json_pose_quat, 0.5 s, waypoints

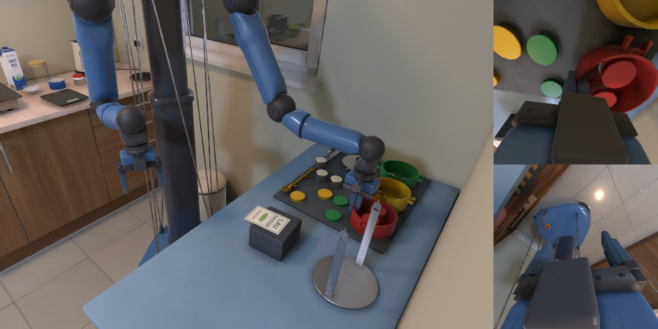R 270 -170 119, 0 0 -100, 0 -100 0, 94. L 518 460 43, -1 0 -100, 88 47 -1, 7. Base. Camera 1140 -186 716, -78 32 -53, 37 93 3
{"right": {"position": [0.270, -0.170, 0.119], "rotation": [0.000, -1.000, 0.000, 0.000], "gripper": 0.094}, "left": {"position": [0.518, 0.460, 0.043], "rotation": [0.002, -0.517, -0.856, 0.002], "gripper": 0.007}, "base": [0.000, 0.000, 0.000]}

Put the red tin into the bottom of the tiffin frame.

{"right": {"position": [0.270, -0.170, 0.118]}, "left": {"position": [0.518, 0.460, 0.078], "rotation": [0.000, -0.517, -0.856, 0.001], "gripper": 0.000}}
